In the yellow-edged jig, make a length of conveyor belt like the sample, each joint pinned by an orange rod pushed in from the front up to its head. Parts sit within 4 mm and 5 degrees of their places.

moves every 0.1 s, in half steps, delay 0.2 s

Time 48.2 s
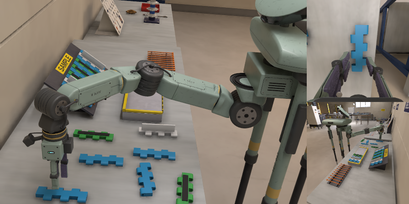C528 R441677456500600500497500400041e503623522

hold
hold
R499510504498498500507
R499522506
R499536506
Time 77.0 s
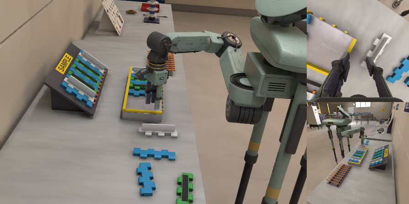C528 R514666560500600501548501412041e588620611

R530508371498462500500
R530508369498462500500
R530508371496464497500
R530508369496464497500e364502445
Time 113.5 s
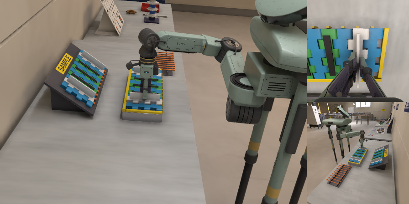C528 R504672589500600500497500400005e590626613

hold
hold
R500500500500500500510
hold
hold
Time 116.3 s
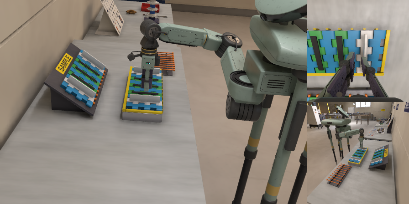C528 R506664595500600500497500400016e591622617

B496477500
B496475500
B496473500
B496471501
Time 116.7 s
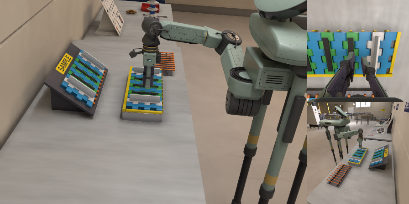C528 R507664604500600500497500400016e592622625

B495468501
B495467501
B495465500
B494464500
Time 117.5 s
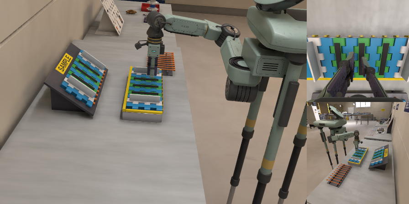C528 R512664632500600500497500400016e597622653

B493456501
B493456501
B493455501
B493455501
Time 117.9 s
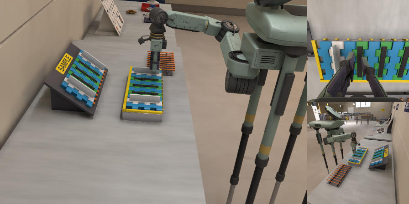C528 R515664650500600500497500400016e600622671

B493454501
B493453500
B493454500
B493453501
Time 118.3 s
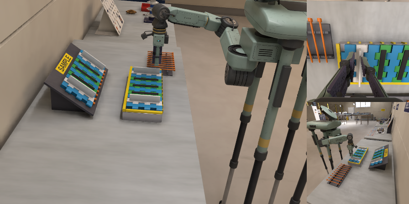C528 R519664669500600500498500400016e603622690

B493453501
B493453501
B493453501
B493454501
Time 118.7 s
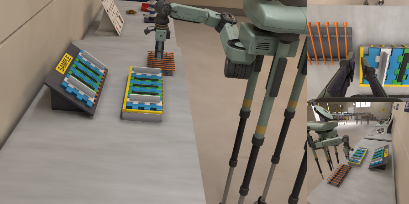C528 R522664689500600500498500400016e606622710

B493455500
B493455500
B493456501
B493457501
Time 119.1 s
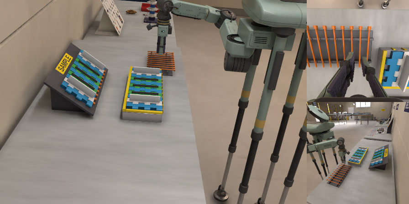C528 R525664708500600500498500400016e610622729

B493458501
B494459501
B494461501
B494462500
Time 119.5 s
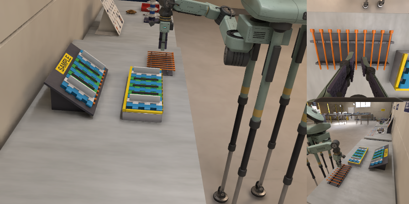C528 R528664726500600500498500400016e613622748

B494463500
B495465500
B495467501
B495468501
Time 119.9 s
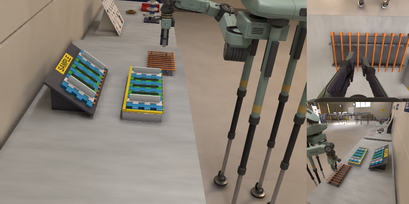C528 R531664742500600500498500400016e615622764

B495470501
B496472500
B496475500
B496477500
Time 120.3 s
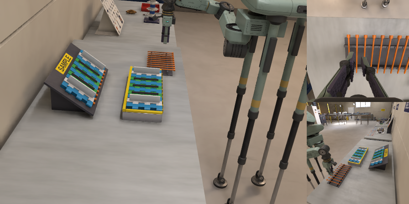C528 R533664755500600500498500400016e617622778

B497479500
B497482500
B498484501
B498486501
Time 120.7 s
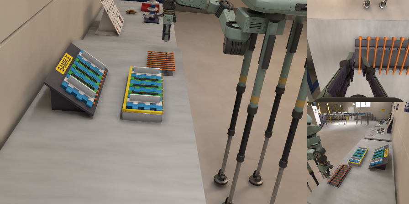C528 R535664764500600500498500400016e619622788

B498489500
B498492500
B499494500
B500496500
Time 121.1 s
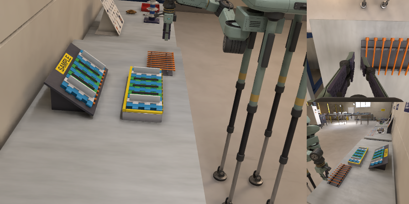C528 R535664770500600500499500400016e620622794

hold
hold
hold
hold
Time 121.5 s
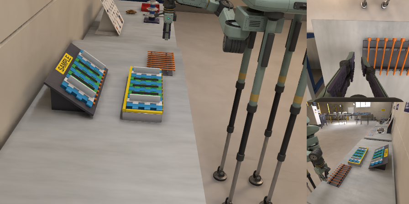C528 R535664771500600500499500400016e620622796

hold
R500482500500500500503
R500464498500498500503
R499456494500492500500
R498458486500484500500
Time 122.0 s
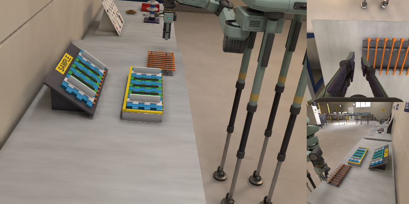C528 R536662771500600500499500400017e620622795

R496476469500464500500e489478492
R494498453500444500500e487480492
R494512443500432500500e478496497
R494516441500428500500e467518504
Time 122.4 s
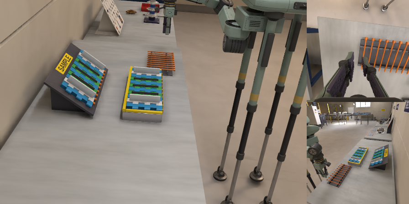C528 R535654767500600500513500401019e618617794

R494516439500424500500e463524505
R494516439500424500500e470498496
R494516439500426500500e471494494
R494514439498428500500e462508497
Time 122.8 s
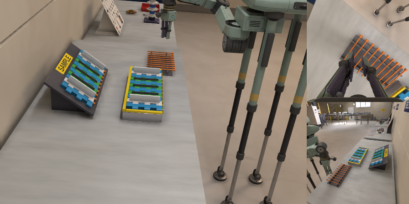C528 R534657755500600500562500421019e612619794

R492516438498426500500
R492516438500424500500e452518496
R494516439500424500500e461496489
R494514437498424500500e459494486
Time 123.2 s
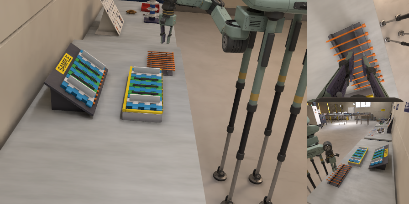C528 R532661741500600500594500465019e604620793

R494514439498426500500e451510487
R492516436500424500500
R492516438500424500500
R492516438500426500500e450502479
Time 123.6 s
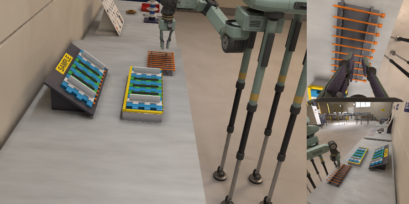C528 R531664728500600500598500521019e594620790

R494516439500426500500e457488476
R494514437498424500500e453498475
R492516438498424500500
R492516438498424502500
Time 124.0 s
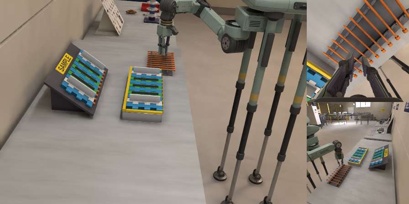C528 R530667715500600501571499570019e582621786

R494518441500430502500
R495524447500436500500
R497530465500458500500
R498532484498480500500
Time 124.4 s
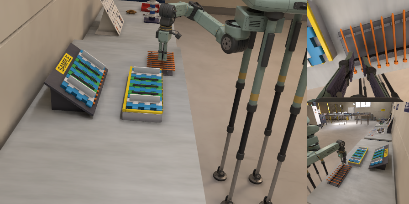C528 R528671701500600500524500597019e570626780

R501520494498492500500
R500508498
hold
hold
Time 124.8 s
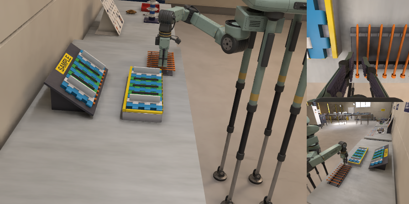C528 R528677696500600500503500600019e566630777

R500516500
R500534500
R502542500
R502536500
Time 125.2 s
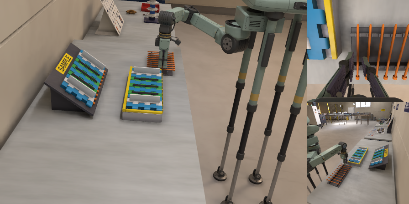C528 R528679696500600500503500600019e566631777

R500522500500502502500
hold
R500500500
hold
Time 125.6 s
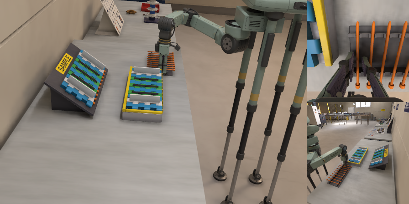C528 R528686696500600500504500600019e566634778

R500500500500500500481
hold
hold
hold
hold
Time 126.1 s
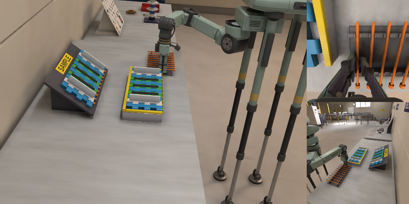C528 R528686696500600500504500600008e566634778

hold
hold
hold
R500482500
R500464500502500500500
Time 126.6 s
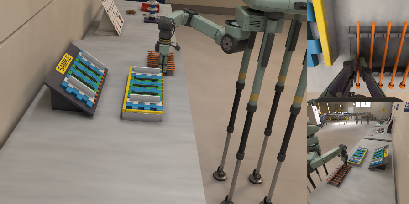C528 R528686696500600500504500600004e566634778

R500448500
R503444496
R512454485
R526472469
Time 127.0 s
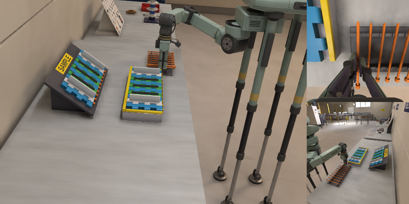C528 R528679696499600500504500600004e566631777

R541488449
R554498433
R565500420
R568500418498498498500
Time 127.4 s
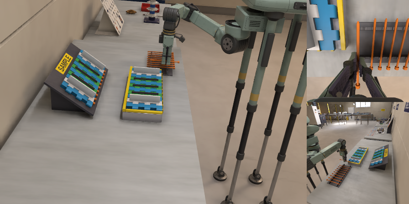C528 R533672690499600501504499600004e563626774

R560502427
R546506446
R529518466
R515532482
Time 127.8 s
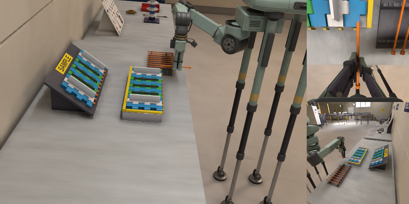C528 R546672674500600501503499600004e554620763

R505540495
R500538498
R500524500
hold
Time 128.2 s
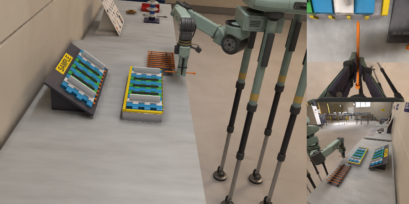C528 R551678669500600500503500600004e551622759

hold
hold
R492500501
R484500500
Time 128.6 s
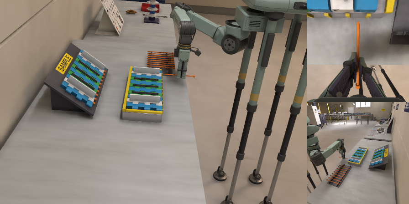C528 R551681669500600500503500600004e551623759

R480500499
R476500501
R470498500500502502500
R464498501
